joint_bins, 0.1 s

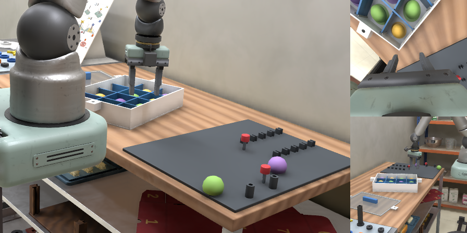R joints -29 28 -6 123 7 29 -46, 424 169 117, 0 1 -100, 90 -44 0, 58. Torso joints 589. Base. Camera -456 -892 499, 65 69 -31, 74 -66 8

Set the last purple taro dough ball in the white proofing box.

141 127 128 129 128 128 116 135 128 128 128 128
